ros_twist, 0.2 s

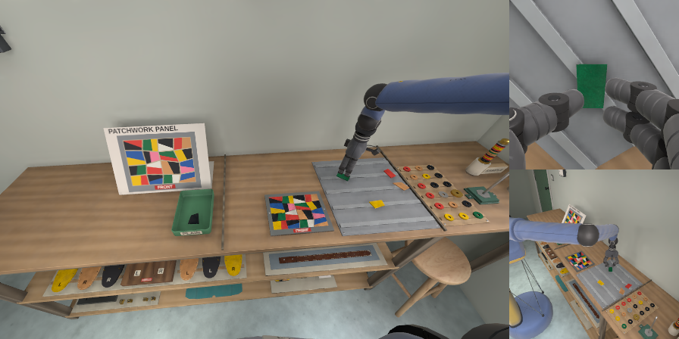R 775 -494 62, 1 0 -100, -76 65 -1, 19, tips 0 -21 176, 15 20 178, -15 20 178. Base. Head -5 45. Camera 138 -14 736, 70 -5 -71, -8 -100 0

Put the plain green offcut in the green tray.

twist: {linear: {x: -0.001, y: -0.005, z: -0.042}, angular: {x: 0.01, y: 0.01, z: 0.00}}
gripper: {position: 0.019}
thumb: {thumb_x: 0.000, thumb_y: 0.000, thumb_z: 0.000}
index: {index_x: 0.000, index_y: 0.000, index_z: 0.000}
middle: {middle_x: 0.000, middle_y: 0.000, middle_z: 0.000}
cmd_vel: {linear: {x: 0.000, y: 0.000}, angular: {z: 0.00}}
head: {pan: 0.00, tilt: 0.00}
